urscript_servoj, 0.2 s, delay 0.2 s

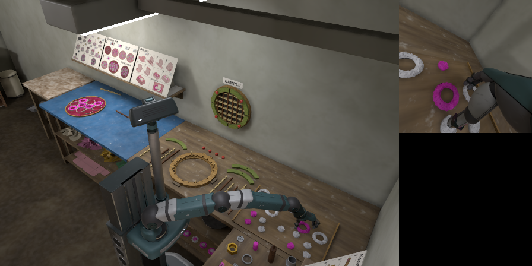R joints -41 70 34 39 0, 650 537 61, 0 0 -100, 75 66 0, 81, tips 15 -1 124, 24 95 125, 7 94 125. Torso joints 514. Base. Camera 794 -567 1393, -50 64 -59, 79 61 -1
servoj([-0.7200, 1.2199, 0.5967, 0.6815, 0.0050])
rq_move(41)
set_thumb([0.015, -0.001, 0.124])
set_index([0.024, 0.095, 0.125])
set_middle([0.007, 0.094, 0.125])
set_torso([0.514])
set_base([0.000, 0.000, 0.0000])

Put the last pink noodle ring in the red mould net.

servoj([-0.7473, 1.2997, 0.4970, 0.7017, 0.0024])
rq_move(42)
set_middle([0.007, 0.095, 0.125])
set_base([0.000, 0.000, 0.0006])
